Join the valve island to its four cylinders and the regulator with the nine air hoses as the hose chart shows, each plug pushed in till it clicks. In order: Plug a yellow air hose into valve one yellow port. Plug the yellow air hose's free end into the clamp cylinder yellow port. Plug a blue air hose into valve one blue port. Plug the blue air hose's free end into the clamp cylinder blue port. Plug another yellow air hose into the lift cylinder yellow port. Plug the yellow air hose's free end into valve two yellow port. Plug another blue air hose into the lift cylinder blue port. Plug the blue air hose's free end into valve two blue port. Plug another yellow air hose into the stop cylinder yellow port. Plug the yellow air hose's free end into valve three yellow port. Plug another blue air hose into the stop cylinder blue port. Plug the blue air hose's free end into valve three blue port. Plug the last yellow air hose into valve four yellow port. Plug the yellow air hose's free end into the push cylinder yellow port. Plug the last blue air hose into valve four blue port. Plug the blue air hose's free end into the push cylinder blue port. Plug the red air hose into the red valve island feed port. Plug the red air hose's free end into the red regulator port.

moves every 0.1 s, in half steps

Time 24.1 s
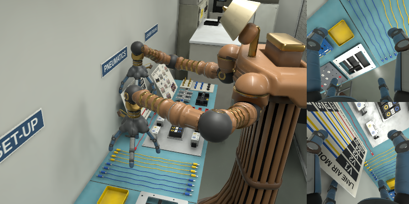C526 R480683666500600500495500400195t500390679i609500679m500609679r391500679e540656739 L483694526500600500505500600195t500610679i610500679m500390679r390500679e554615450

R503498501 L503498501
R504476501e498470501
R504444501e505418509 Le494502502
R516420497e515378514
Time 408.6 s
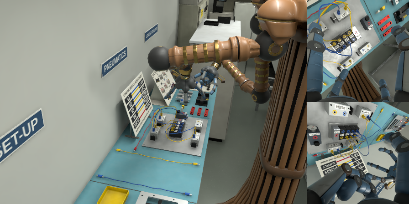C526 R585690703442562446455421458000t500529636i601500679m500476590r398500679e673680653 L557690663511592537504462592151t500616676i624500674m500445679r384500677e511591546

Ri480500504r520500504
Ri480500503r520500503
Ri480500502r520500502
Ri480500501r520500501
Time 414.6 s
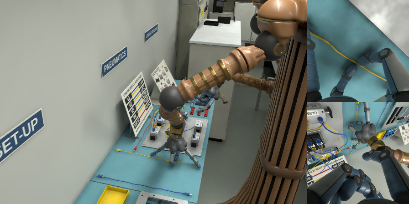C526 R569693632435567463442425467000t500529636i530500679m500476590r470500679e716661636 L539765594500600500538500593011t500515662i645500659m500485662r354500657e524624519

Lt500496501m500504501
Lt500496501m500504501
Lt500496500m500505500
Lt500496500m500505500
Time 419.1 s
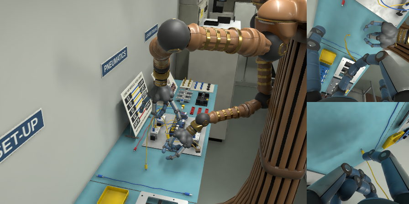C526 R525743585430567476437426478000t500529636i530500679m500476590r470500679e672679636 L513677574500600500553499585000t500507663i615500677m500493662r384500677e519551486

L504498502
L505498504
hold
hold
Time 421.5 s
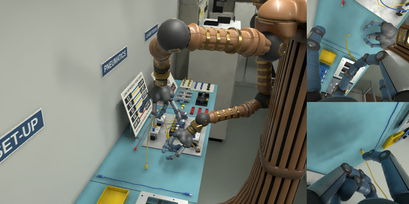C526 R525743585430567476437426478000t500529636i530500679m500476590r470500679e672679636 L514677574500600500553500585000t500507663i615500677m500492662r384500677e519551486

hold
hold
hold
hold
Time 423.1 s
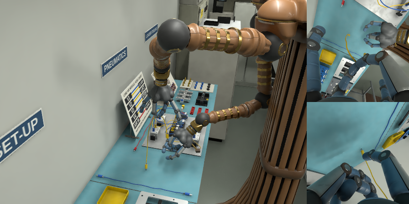C526 R525743585430567476437426478000t500529636i530500679m500476590r470500679e672679636 L514677574500600500553500585000t500507663i615500677m500492662r384500677e519551486

hold
hold
hold
hold
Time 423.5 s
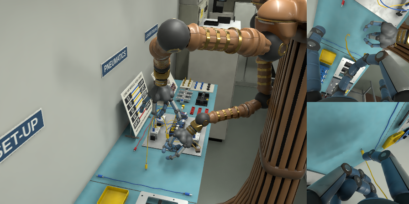C526 R525743585430567476437426478000t500529636i530500679m500476590r470500679e672679636 L514677574500600500553500585000t500507663i615500677m500492662r384500677e519551486

hold
hold
hold
hold
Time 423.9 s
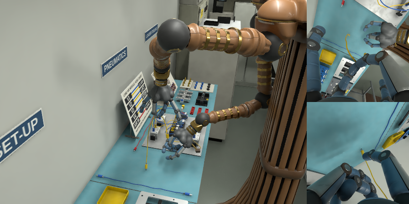C526 R525743585430567476437426478000t500529636i530500679m500476590r470500679e672679636 L514677574500600500553500585000t500507663i615500677m500492662r384500677e519551486

hold
hold
hold
hold
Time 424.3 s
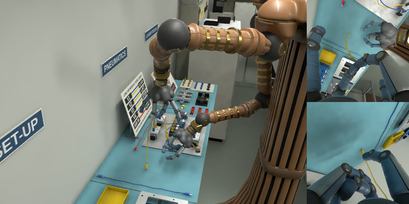C526 R525743585430567476437426478000t500529636i530500679m500476590r470500679e672679636 L514677574500600500553500585000t500507663i615500677m500492662r384500677e519551486

R482506494497500502500 L495496496
R462516488494500501500 L486496492
R445524483490500499500 L477496489
R437528478490500499500 L474494488
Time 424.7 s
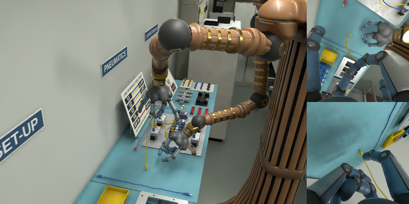C526 R518747582430566474437425481000t500529636i530500679m500476590r470500679e663681638 L510676573500600500553500585000t500507663i615500677m500492662r384500677e520551485

R435528479490500499500 L475492487
R441526480490500499500 L478494488
R452520483491498501500 L485494491
R463514485493498500500 L489494493
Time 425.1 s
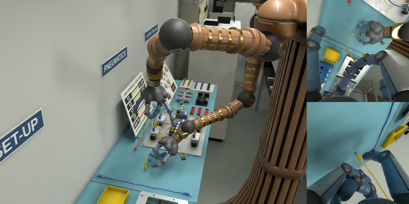C526 R504753577429564469437424487000t500529636i530500679m500476590r470500679e645681643 L505675570501600500553499585000t500507663i615500677m500492662r384500677e521550483

R467512488
R469510488
R482506494
hold
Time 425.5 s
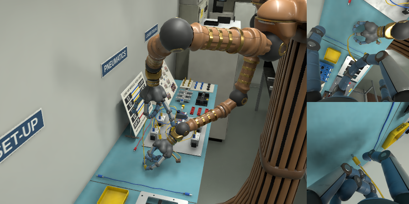C526 R497755575430564468436424488000t500529636i530500679m500476590r470500679e636680645 L504675569500600500553499585000t500507663i615500677m500492662r384500677e522550482

R503498501
hold
hold
hold
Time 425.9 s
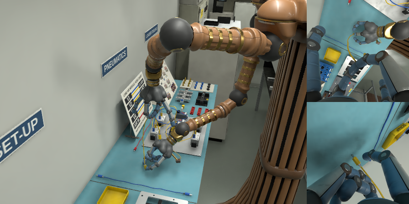C526 R498755575430564468436424488000t500529636i530500679m500476590r470500679e636680645 L504675569500600500553500585000t500507663i615500677m500492662r384500677e522550482

hold
hold
hold
hold
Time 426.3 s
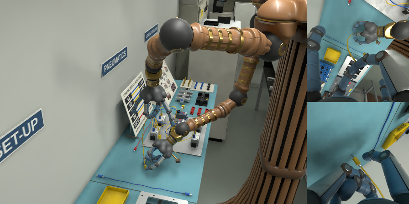C526 R497755575430564468436424488000t500529636i530500679m500476590r470500679e635680645 L504675569500600500553499585000t500507663i615500677m500492662r384500677e521550482

R500498500502502499500
R497498499503502498500
hold
hold
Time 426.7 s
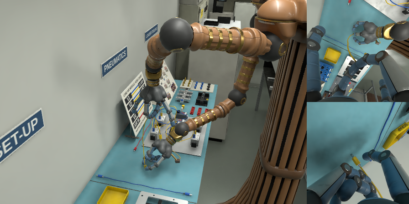C526 R497755575430565470436425487000t500529636i530500679m500476590r470500679e634680645 L504675569500600500553500585000t500507663i615500677m500492662r384500677e521550482

hold
hold
hold
hold
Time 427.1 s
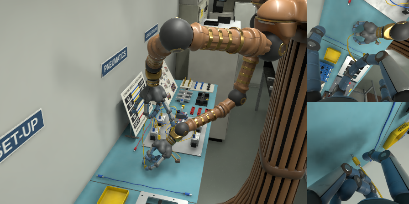C526 R497755575430565470435425487000t500529636i530500679m500476590r470500679e634680645 L504675569500600500553500585000t500507663i615500677m500492662r384500677e521550482

hold
hold
hold
hold
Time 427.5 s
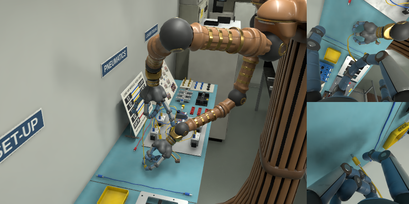C526 R497755575430565470435425487000t500529636i530500679m500476590r470500679e634680645 L504675569500600500553500585000t500507663i615500677m500492662r384500677e522550482

hold
Rr503500500
Ri492500500r508500500
Rr508500500
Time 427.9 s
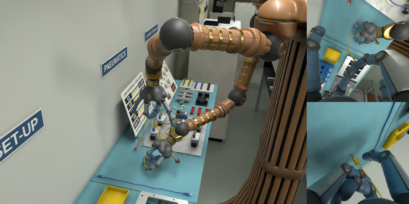C526 R497755575430565470435425487000t500529636i529500679m500476590r473500679e634680645 L504675569500600500553500585000t500507663i615500677m500492662r384500677e522550482

Ri492500500r508500500
Ri492500500r508500500
Ri492500499r509500499
Ri490500498r511500497
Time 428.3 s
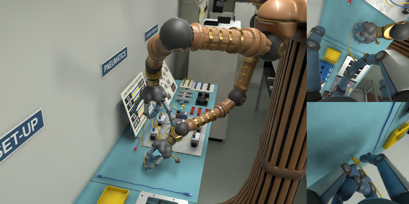C526 R497755575430565470435425487000t500529636i518500679m500476590r483500679e634680645 L504675569500600500553500585000t500507663i615500677m500492662r384500677e522550482

Ri489500496r512500495
Ri489500496r513500495
Ri488500495r513500494
Ri487499495
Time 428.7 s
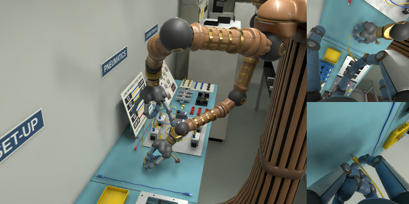C526 R497755575430565470435425487000t500529636i515500680m500476590r487500679e634680645 L504675569500600500553500585000t500507663i615500677m500492662r384500677e522550482

Ri487499494
hold
Rr513500493
hold
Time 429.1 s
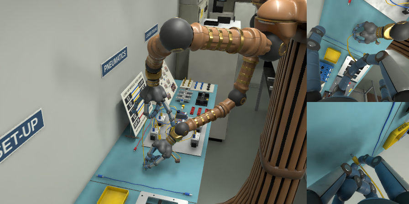C526 R497755575430565470435425487000t500529636i515500680m500476590r487500679e634680645 L504675569500600500553500585000t500507663i615500677m500492662r384500677e521550482

hold
hold
hold
hold
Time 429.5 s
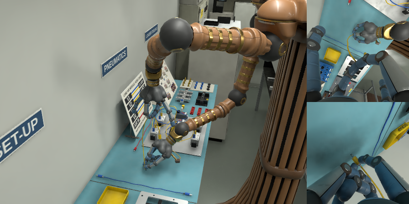C526 R497755575430565470435425487000t500529636i515500680m500476590r487500680e634680645 L504675569500600500553500585000t500507663i615500677m500492662r384500677e521550482

hold
hold
Ri486500491r514500491
Ri482500489r517500489
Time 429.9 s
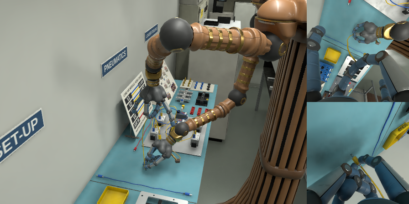C526 R497755575430565470435425487000t500529636i514500680m500476590r487500679e634680645 L504675569500600500553500585000t500507663i615500677m500492662r384500677e521550482

Ri483500490
hold
Ri483499491
hold
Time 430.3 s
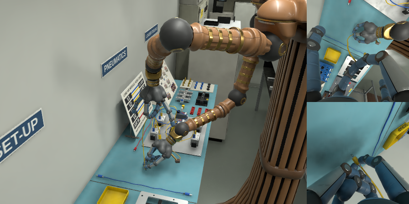C526 R497755575430565470435425487000t500529636i514501680m500476590r487500679e634680645 L504675569500600500553500585000t500507663i615500677m500492662r384500677e521550482

hold
hold
hold
hold
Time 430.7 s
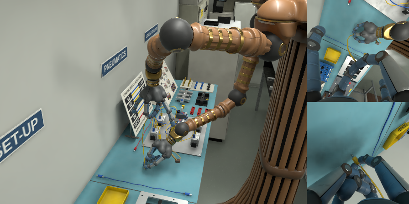C526 R497755575430565470435425487000t500529636i514500680m500476591r487500679e634680645 L504675569500600500553500585000t500507663i615500677m500492662r384500677e521550482

hold
hold
R503472501 L504482502
R504444502 L502460503
